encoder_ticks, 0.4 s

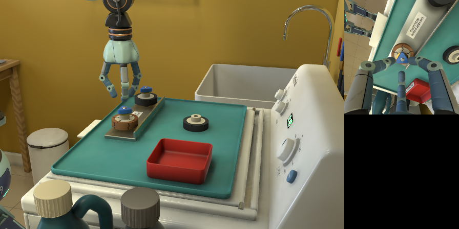R joints -12 5 96 -2 69 15, 423 86 1049, -1 0 -100, 100 -4 -1, 34, tips 0 -25 147, 22 13 146, -22 13 146. Torso joints 196. Base. Camera 769 -815 1379, -21 90 -38, 97 23 1
1912,2104,3142,2021,2833,2215,34,0,-25,147,22,13,146,-22,13,146,196,0,0,2048

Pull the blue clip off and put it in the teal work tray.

1919,2125,3180,2021,2775,2202,25,0,-20,147,18,11,146,-18,11,146,196,0,0,2048
